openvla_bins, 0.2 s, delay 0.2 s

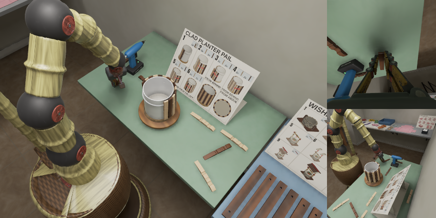R -252 -147 1249, -19 21 96, -89 37 -26, 19. Base. Camera 1001, 0 -55 -83

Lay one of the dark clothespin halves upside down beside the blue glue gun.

128 129 131 111 136 122 34 128 128 128
